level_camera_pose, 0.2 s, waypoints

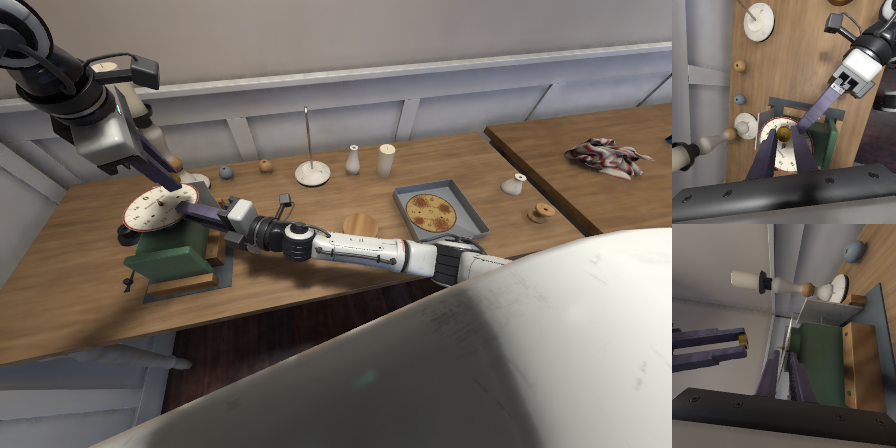R -319 374 305, -96 0 30, 0 100 0, 17. L -317 293 322, -10 95 29, 47 30 -83, 25. Base. Head -22 54. Camera 534, 0 81 59, 100 0 0
R420594326404500530500600500017 L421573331490595529547530417025 B500500500 E500500

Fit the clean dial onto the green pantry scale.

R421594329401500514500600500017 L421573330490595529547530417001
